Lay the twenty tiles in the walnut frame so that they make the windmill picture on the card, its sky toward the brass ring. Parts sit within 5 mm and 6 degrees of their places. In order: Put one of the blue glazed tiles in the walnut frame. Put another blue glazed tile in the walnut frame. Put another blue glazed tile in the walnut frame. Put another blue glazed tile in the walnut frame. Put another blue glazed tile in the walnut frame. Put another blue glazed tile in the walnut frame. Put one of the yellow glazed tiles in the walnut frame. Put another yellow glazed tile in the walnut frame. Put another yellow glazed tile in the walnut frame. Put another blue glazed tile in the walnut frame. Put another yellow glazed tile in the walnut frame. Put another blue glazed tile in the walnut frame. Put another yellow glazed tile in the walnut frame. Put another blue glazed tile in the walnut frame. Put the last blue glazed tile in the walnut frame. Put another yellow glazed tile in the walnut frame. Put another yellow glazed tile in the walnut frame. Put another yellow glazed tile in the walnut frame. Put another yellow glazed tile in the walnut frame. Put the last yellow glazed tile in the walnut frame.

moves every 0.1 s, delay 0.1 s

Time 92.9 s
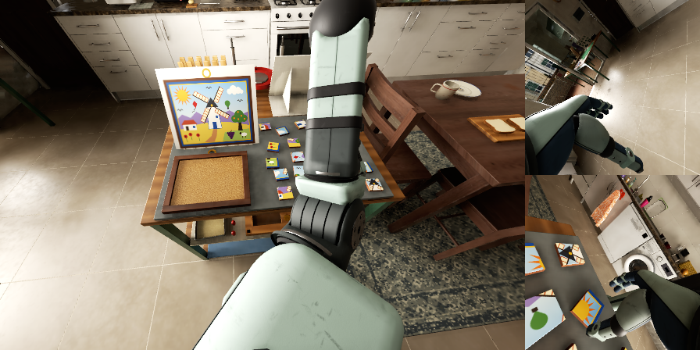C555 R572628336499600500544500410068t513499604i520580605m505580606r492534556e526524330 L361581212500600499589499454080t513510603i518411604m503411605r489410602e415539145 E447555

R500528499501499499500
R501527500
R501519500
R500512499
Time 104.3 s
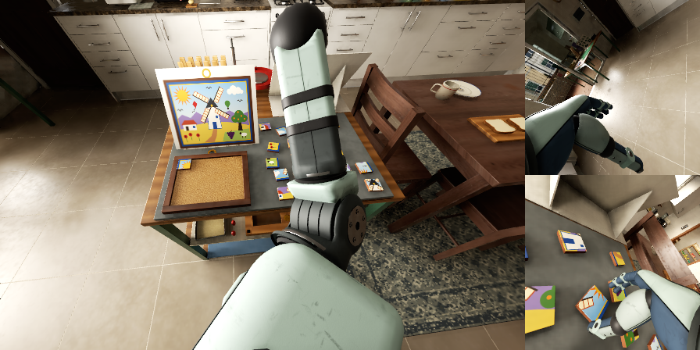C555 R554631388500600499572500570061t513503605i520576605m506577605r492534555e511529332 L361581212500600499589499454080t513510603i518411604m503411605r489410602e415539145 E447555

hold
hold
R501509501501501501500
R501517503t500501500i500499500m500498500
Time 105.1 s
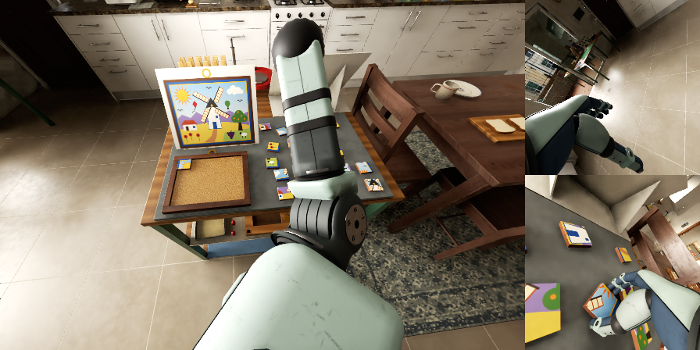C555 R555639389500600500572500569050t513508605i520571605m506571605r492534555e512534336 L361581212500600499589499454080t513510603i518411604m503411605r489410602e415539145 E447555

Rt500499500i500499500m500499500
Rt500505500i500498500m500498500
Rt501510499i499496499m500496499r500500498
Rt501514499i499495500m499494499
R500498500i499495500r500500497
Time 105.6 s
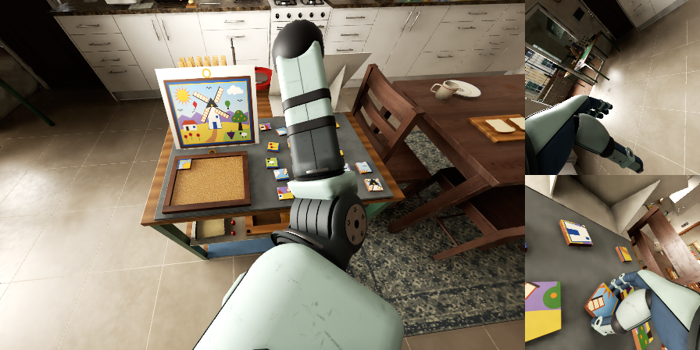C555 R555639389500600500572500569047t513509605i520569605m506569605r492534555e512535336 L361581212500600499589499454080t513510603i518411604m503411605r489410602e415539145 E447555

R500491500t501513499i500493500m500492499
R498483499500499499500i500492499m500492499r500500498
R485478495500492499500r500500498
R470478492500482500500t500513498r500500498
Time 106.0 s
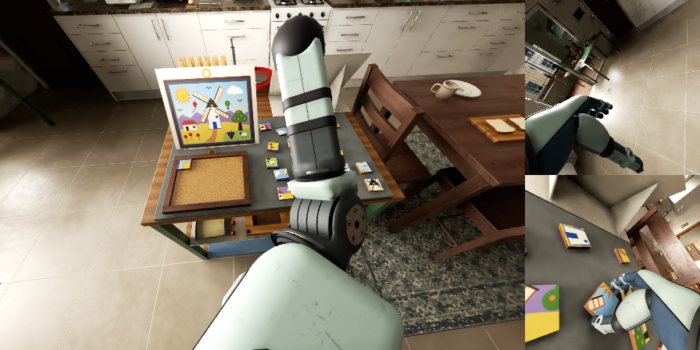C555 R554636389500600500572500569045t513510605i520568606m505568605r492534552e512532335 L361581212500600499589499454080t513510603i518411604m503411605r489410602e415539145 E447555

R455483488500473500500
R447489485500467500500t500514498m500494499r500500498
R442494484500464501500
R441497485500464501500
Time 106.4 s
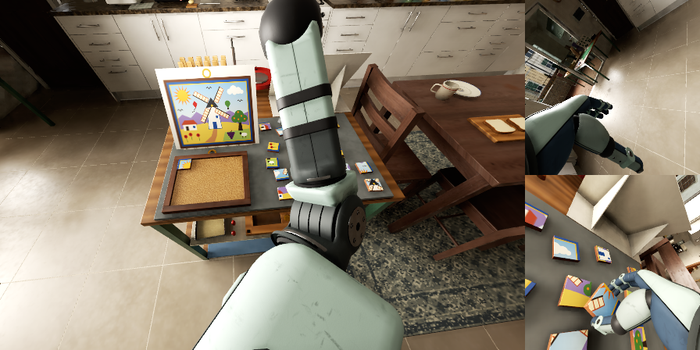C555 R537629384501600500544500590045t513510604i520568605m505568605r492534550e507524326 L361581212500600499589499454080t513510603i518411604m503411605r489410602e415539145 E447555

R441499485500464501500r500501499
R442500484500464501500
R442499484500464501500
R442499485500464501500e495499496
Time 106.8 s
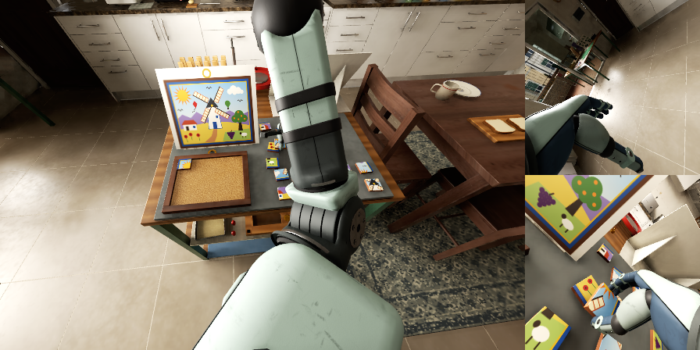C555 R512629378500600500493500600045t512510604i520568605m506568605r492534548e505520321 L361581212500600499589499454080t513510603i518411604m503411605r489410602e415539145 E447555

R442499485500464501500t501514499r500501499
R442499484500464501500
R442499485500464501500
R442499485500464500500
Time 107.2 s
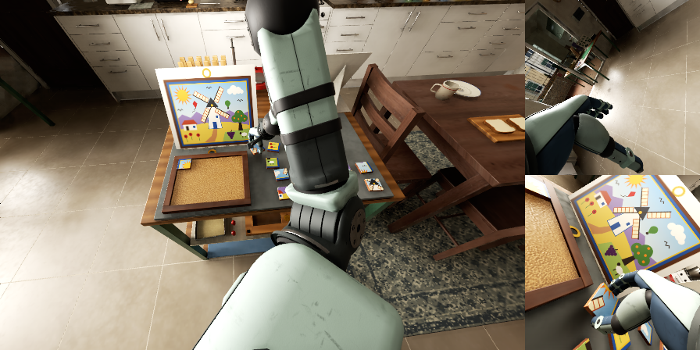C555 R488628371500600500444500583045t512510605i520568605m506568605r492535548e503520320 L361581212500600499589499454080t513510603i518411604m503411605r489410602e415539145 E447555

R442499485500464501500
R442499485500464501500
R443499485500465501500
R444499486500465501500
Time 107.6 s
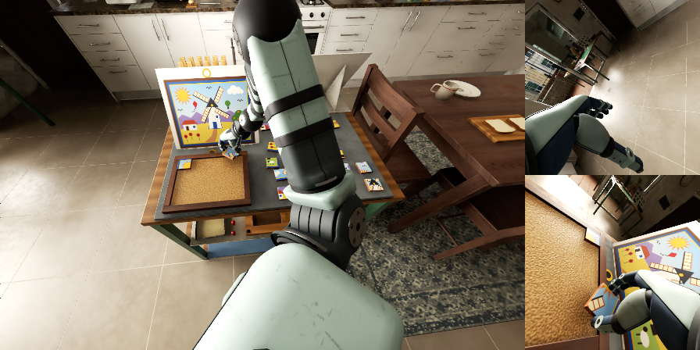C555 R463628365500600500410500543045t513510605i520568605m506568605r492535547e498523321 L361581212500600499589499454080t513510603i518411604m503411605r489410602e415539145 E447555

R449501487500469501500
R458504490500475501500
R470507492500482501500
R482508495500488501500
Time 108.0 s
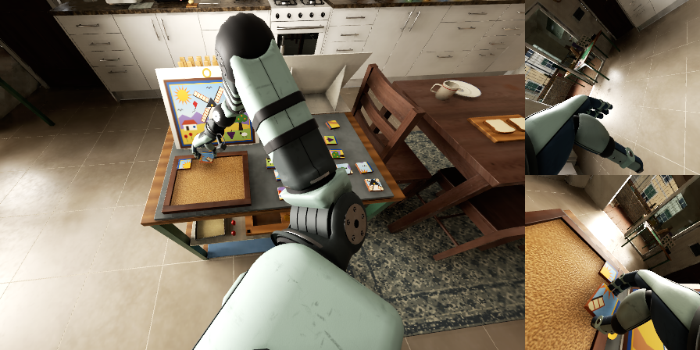C555 R441630359500600500400500499045t513510605i520568605m506568605r492535547e490531324 L361581212500600499589499454080t513510603i518411604m503411605r489410602e415539145 E447555

R492506497500494500500
R498503499
R501501500t502514498r500501499
R501500500500500501500
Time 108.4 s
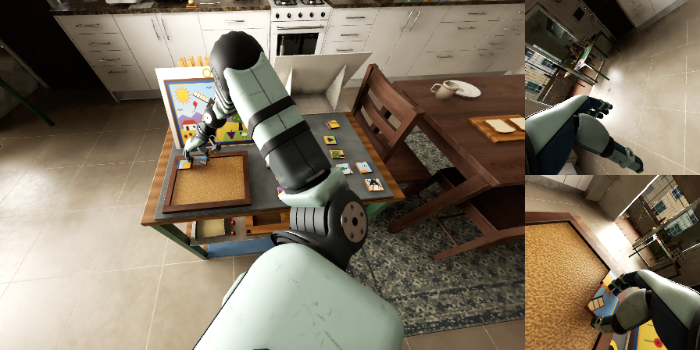C555 R436632357500600500401500488045t513510605i520568605m506568605r492535547e487535325 L361581212500600499589499454080t513510603i518411604m503411605r489410602e415539145 E447555

hold
hold
R502505499502501499500
R503511499504501498500
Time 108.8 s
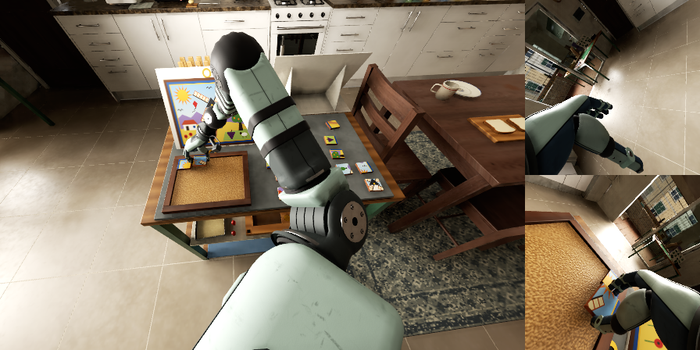C555 R436633357500600500401500487045t514510605i520568605m506568605r492536546e488536326 L361581212500600499589499454080t513510603i518411604m503411605r489410602e415539145 E447555

R502511501504500498500
R500507504t500510499i499495500m500495499
Rt500504500i500498500m500498500
R500500502499500502500t500499500i500501500m500501500
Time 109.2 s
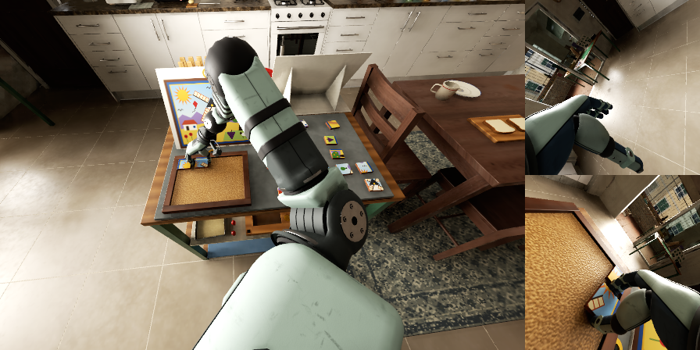C555 R436637358502600504401502488045t514510605i520568605m506568605r492536546e485537325 L361581212500600499589499454080t513510603i518411604m503411605r489410602e415539145 E447555

R502497501497500509500
R502495500495499516500i500501500m500501500
R497495499496500515500t500499500i500501500m500501500
R491496499498500510500t500497500i500503500m500503500
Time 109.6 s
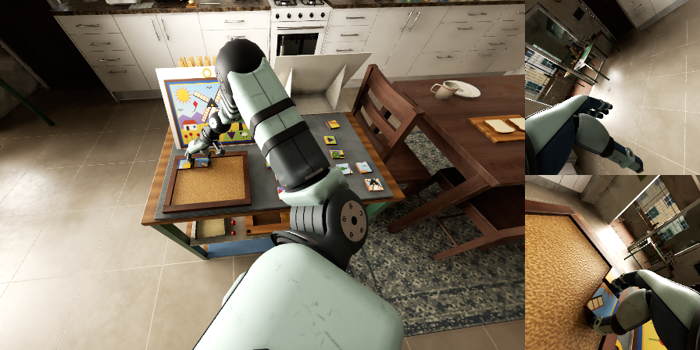C555 R436636358490600500401490487048t514508605i520569605m506569605r492536546e490539330 L361581212500600499589499454080t513510603i518411604m503411605r489410602e415539145 E447555

R489497498t500496500i500504500m500505500
R491499498i500504500m500504500
R495500499
hold
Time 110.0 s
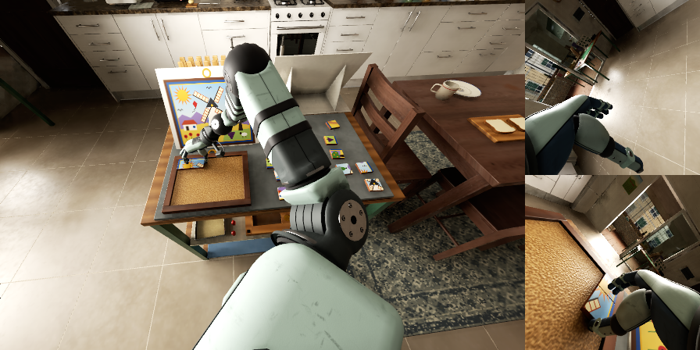C555 R431635358482598498403482488056t514504605i520573605m506573605r492536546e491541332 L361581212500600499589499454080t513510603i518411604m503411605r489410602e415539145 E447555

Rt500501500
hold
R501499500500500501500t499499500i500502500m500503500r500499503
R503496500i500503500r500498505
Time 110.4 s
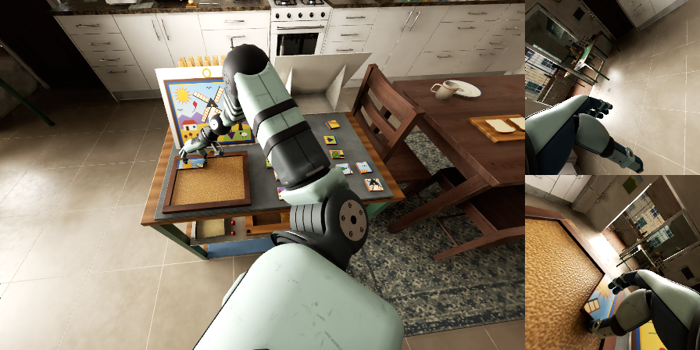C555 R431635358482598498402482488058t514503604i520574605m506574605r492536546e490541332 L361581212500600499589499454080t513510603i518411604m503411605r489410602e415539145 E447555

R509492501499501501500r500498506
R522487504499508501500r500498505
R535484509500517500500r500499504
R549486512500525500500r500500503
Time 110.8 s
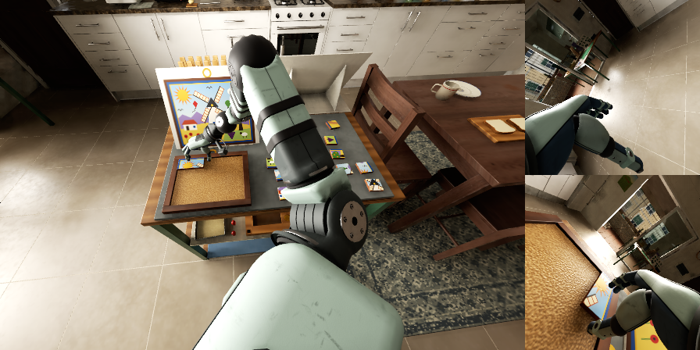C555 R437631359480598499402480495062t513502604i520576605m506577605r492534553e494538331 L361581212500600499589499454080t513510603i518411604m503411605r489410602e415539145 E447555

R558492514500530500500
R563497514499532499500e522480492
R563500513499533498500e518483492
R562500511499533498500e516485492
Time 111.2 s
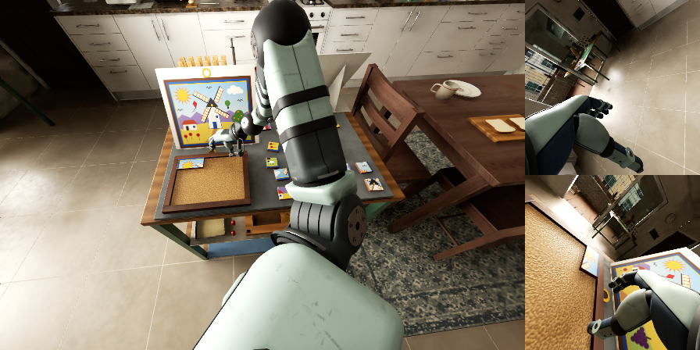C555 R460628366482598507409481538062t513502604i520576605m506577605r492534555e504527328 L361581212500600499589499454080t513510603i518411604m503411605r489410602e415539145 E447555

R563500509498533497500
R563500508498533497500
R563500507498534497500
R564501505497534497500
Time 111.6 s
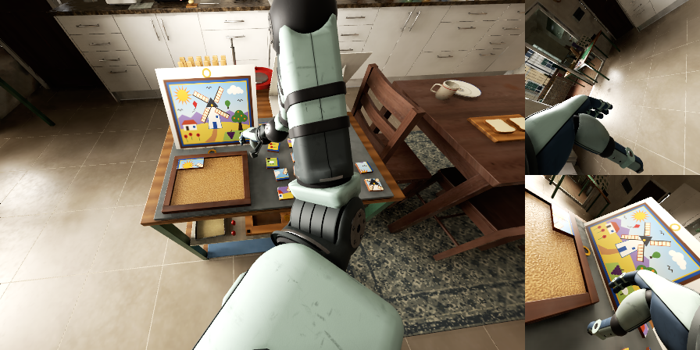C555 R487628370490599512438484576062t513502604i520576605m506577605r492534555e510522325 L361581212500600499589499454080t513510603i518411604m503411605r489410602e415539145 E447555

R565501503496534497500
R565500502495535498500
R564500500495535499500
R565500499495535499500
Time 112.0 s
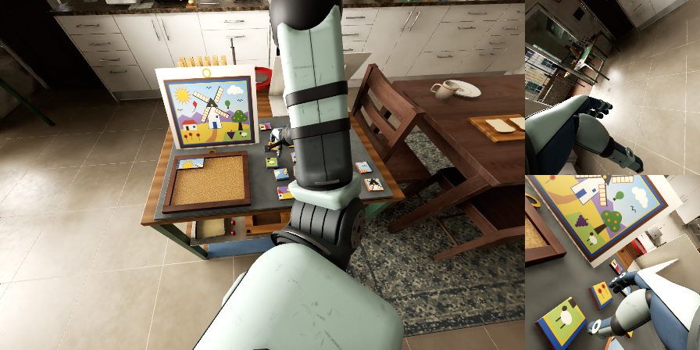C555 R514628372497600509482491598062t513502604i520576605m506577605r492534555e511519322 L361581212500600499589499454080t513510603i518411604m503411605r489410602e415539145 E447555

R565501497496534499500
R565500495496534499500
R565500492496535500500
R564500491497534501500
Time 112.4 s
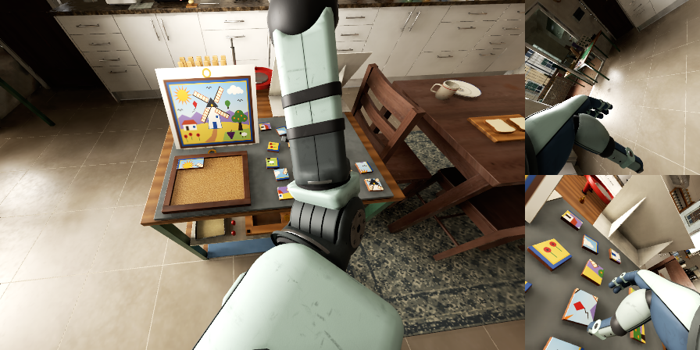C555 R541628370501600503532497595062t513502604i520576605m506577605r492534555e510520323 L361581212500600499589499454080t513510603i518411604m503411605r489410602e415539145 E447555

R564501489498534501500
R564501487499534500500
R564500485499534499500
R562500484500533499500
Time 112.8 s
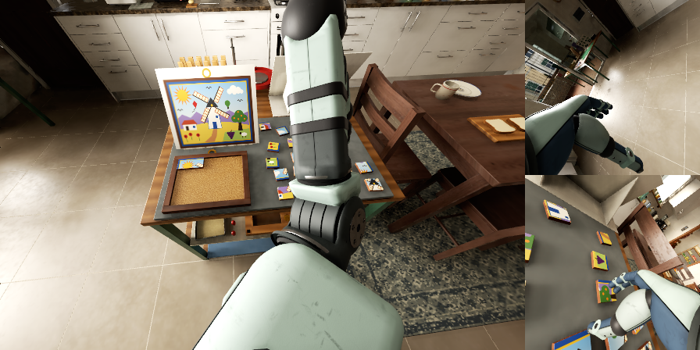C555 R568628366500600501573500568062t513502604i520576605m506577605r492534555e515523328 L361581212500600499589499454080t513510603i518411604m503411605r489410602e415539145 E447555

R560501483500532500500
R554502483500529500500
R544503485500524499500
R531503489500517499500
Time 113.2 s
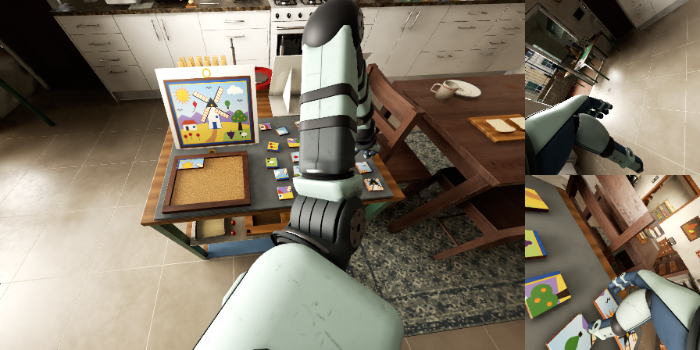C555 R592629359500600500595500530062t513502604i520576605m506577605r492534555e524528333 L361581212500600499589500454080t513510603i518411604m503411605r489410602e415539145 E447555

R520502492500511500500
R510501496500505500500
R504500497500502500500
hold
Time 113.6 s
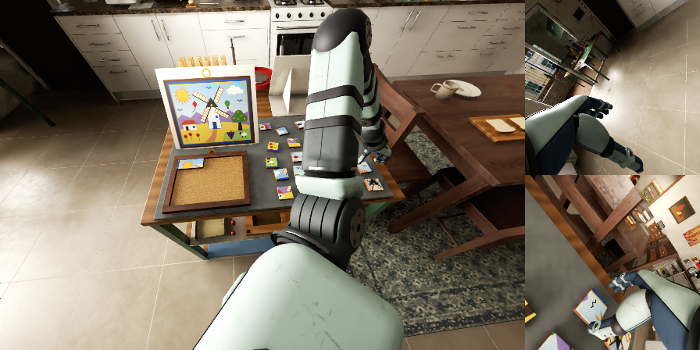C555 R599630357500600500599500517062t513502604i520576605m506577605r492534555e529531335 L361581213500600499589499454080t513510603i518411604m503411605r489410602e415539145 E447555

hold
hold
R500510500
R499519500t500502500i500498500m499498500
R500521500t500505500i500495500m499495500
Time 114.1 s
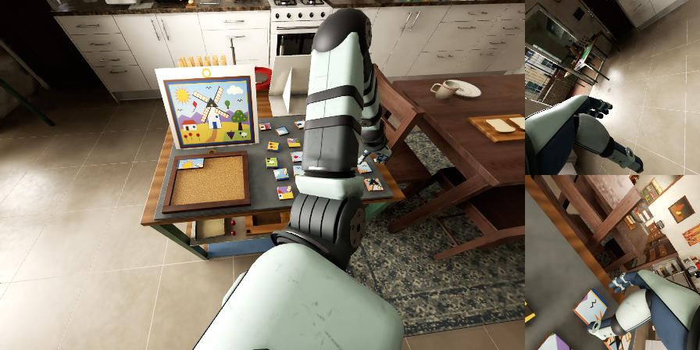C555 R599631357500600500599500516062t513502604i520576605m506577605r492534555e530532336 L361581213500600499589499454080t513510603i518411604m503411605r489410602e415539145 E447555

R500516500t500509500i500492500m500491500
R500510499t500505500i500495500m500495500
Rt500505500i500495500m500495500
Rt499500500i500499500m500499500
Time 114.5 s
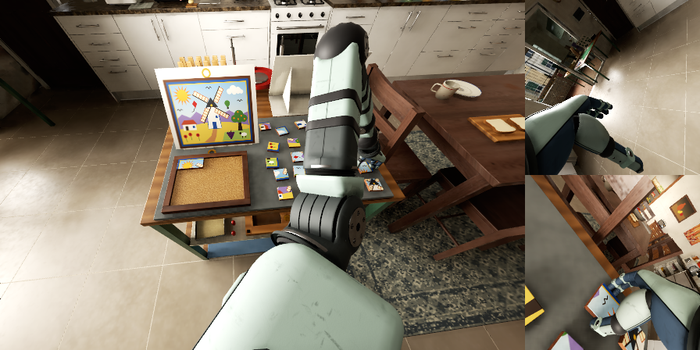C555 R599638357500600500599500516049t513508605i520570605m505570605r492534555e532536338 L361581212500600499589499454080t513510603i518411604m503411605r489410602e415539145 E447555

Rt500505500i500498500m500497500
Rt500510499i499496500m500496499r500500498
Rt501514499i499494500m500494499
R500498499r500500497
R500490498500500501500t501513498i500492499m500492498
R498482499r500500498
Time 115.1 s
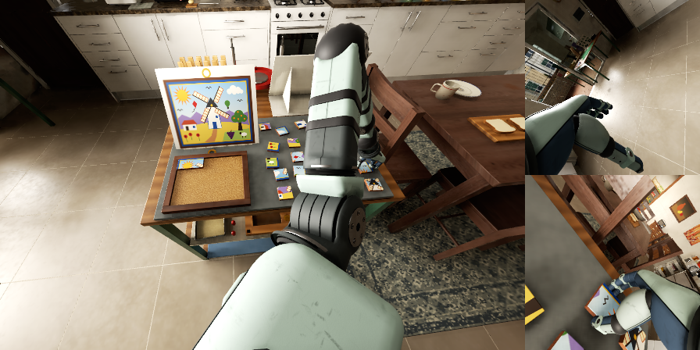C555 R599638357500600500599500516045t513510605i520569606m505569605r492534553e532536338 L361581212500600499589499454080t513510603i518411604m503411605r489410602e415539145 E447555

R486478505500493501500r500500498
R472478513500485500500i499494499m500493499r500500498
R457482519500478500500
R446488521500473500500t501514498r500500498
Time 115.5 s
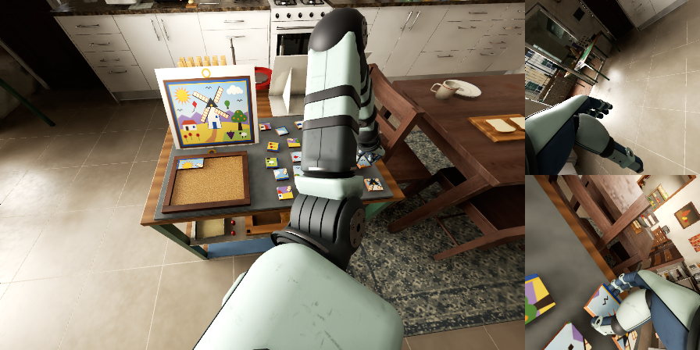C555 R593630359499600500596500526045t513510604i520567605m505568605r492534551e526530334 L361581213500600499589500454080t513510603i518411604m503411605r489410602e414539145 E447555

R441494521500470500500
R441498520500470501500
R440499518500469501500t500514499r500501498
R439499516500468501500
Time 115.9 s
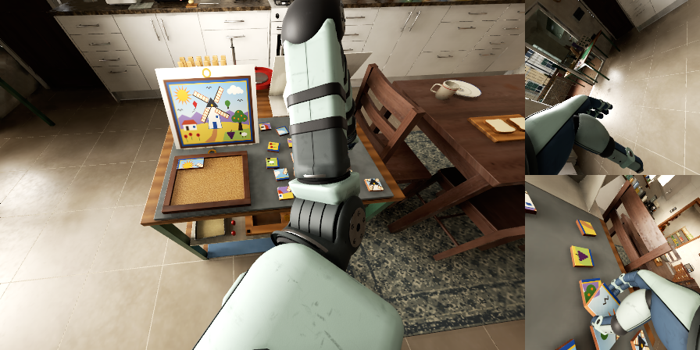C555 R569627368500600499578500563045t513510604i520568605m506568605r492534549e515524329 L361581212500600499589499454080t513510603i518411604m503411605r489410602e415539145 E447555

R438499513501468501500
R438499510501469501500
R438499508500468500500r500501499
R437499505500468500500
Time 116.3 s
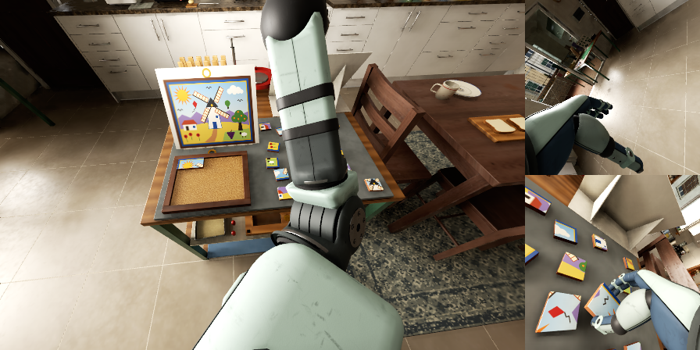C555 R543627374500600500542500591045t513510604i520568605m506568605r492535547e507521323 L361581212500600499589499454080t513510603i518411604m503411605r489410602e415539145 E447555

R436499502500467501500
R437499500500467501500
R437498498500467501500
R437499494500467501500
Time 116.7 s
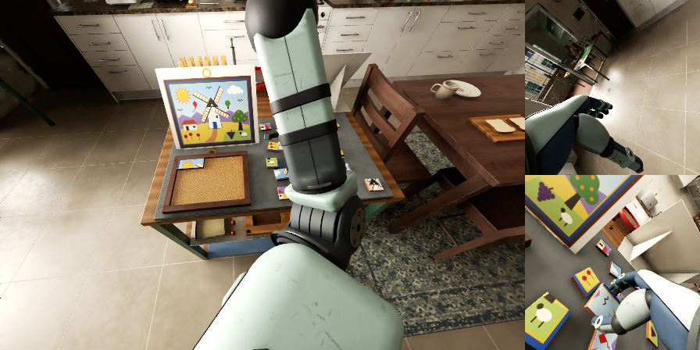C555 R515627375501600499495501600045t513510604i520568605m506568605r492536546e503519319 L361581212500600499589499454080t513510603i518411604m503411605r489410602e415539145 E447555

R437499491500467501500
R438499489500468501500
R439499487500468501500
R439499484500467501500
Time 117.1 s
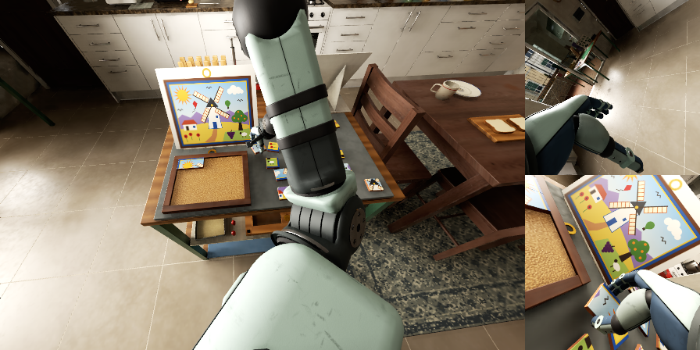C555 R489627371501600499450501586045t513510604i520568605m506568605r492536546e499519317 L361581212500600499589499454080t513510603i518411604m503411605r489410602e415539145 E447555

R440499481500468501500
R441498478500469501500
R442498476500469501500e479510496
R443499475500470501500
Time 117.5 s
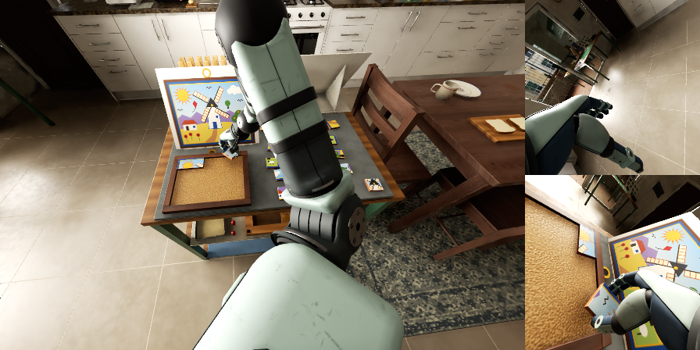C555 R463627363501600500416501554045t513510604i520568605m506568605r492536546e493522316 L361581212500600499589499454080t513510603i518411604m503411605r489410602e415539145 E447555

R443500472500470501500
R446500471500471501500
R453502473500474501500
R462505476500479500500
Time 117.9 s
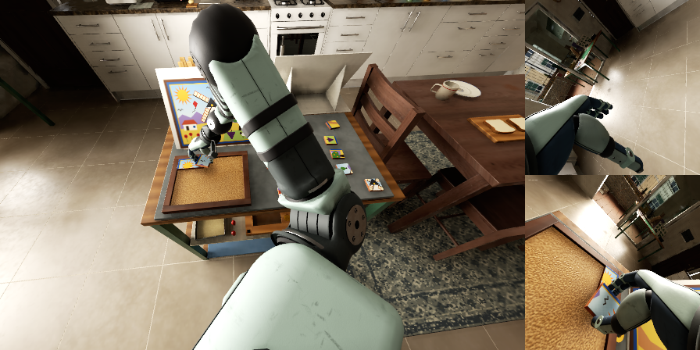C555 R439628352501600500401501513045t513510604i520568605m506568605r492536546e484527314 L361581212500600499589499454080t513510603i518411604m503411605r489410602e415539145 E447555

R474509483500486500500
R483510489500491501500
R493507495500495501500
R499503498
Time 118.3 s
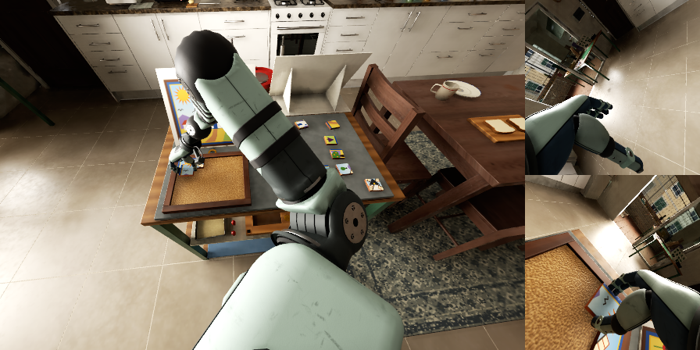C555 R426631344501600500401501489045t513510605i520568605m506568605r492536546e479532314 L361581212500600499589499454080t513510603i518411604m503411605r489410602e415539145 E447555

R501501500
hold
hold
hold
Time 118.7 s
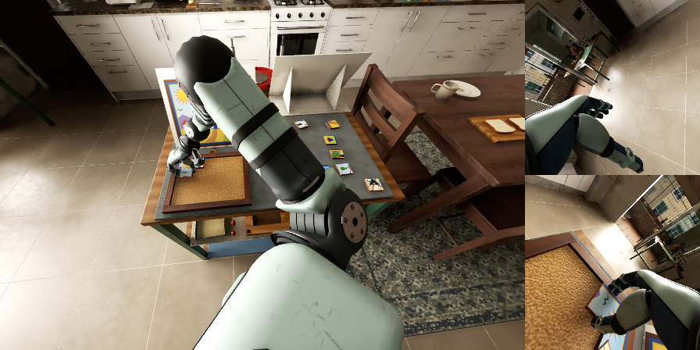C555 R425632343501600500401501487045t513510604i520568605m506568605r492536546e478534314 L361581212500600499589499454080t513510603i518411604m503411605r489410602e415539145 E447555

hold
R502499500
R503499501
hold
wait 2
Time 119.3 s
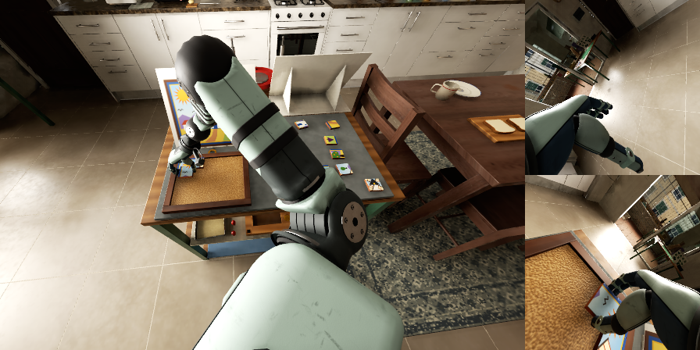C555 R426632343501600500401501487045t513510605i520568605m506568605r492536546e478533315 L361581212500600499589499454080t513510603i518411604m503411605r489410602e415539145 E447555

R500505500501500499500
R499511500502500499500
R499511502
R500507504t501510499i500495500m499495499
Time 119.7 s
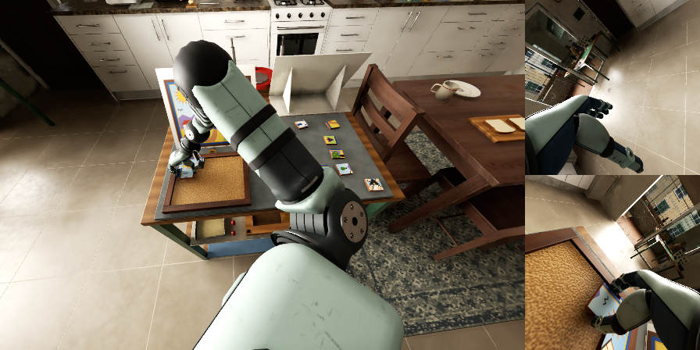C555 R425635343502600502401502487045t513510604i520568605m506568605r492536546e477535315 L361581212500600499589499454080t513510603i518411604m503411605r489410602e415539145 E447555

R501503504t500503500i500498500m500498500
R501500502500501501500t499500500i500501500m500501500
R502497501498501509500t499499500
R502494501497500516500i500501500m500501500
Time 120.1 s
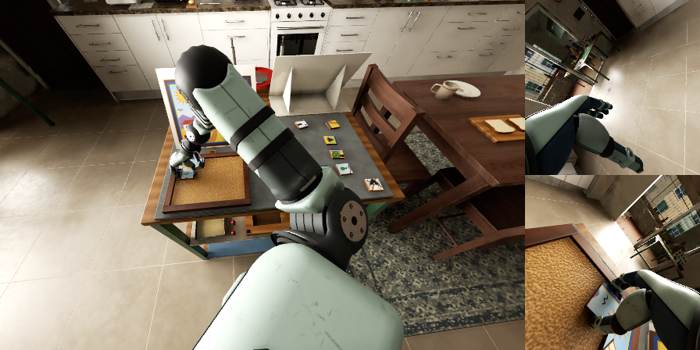C555 R425636344500600502401500488048t513508605i520569605m506569605r492536546e476537316 L361581212500600499589499454080t513510603i518411604m503411605r489410602e415539145 E447555

R498495500497500515500t499499500i500501500m500501500
R491497499498500510500t499497500i500503500m500503500
R489498498499500505500t500496500i500504500m500504500r500500501
R490498498
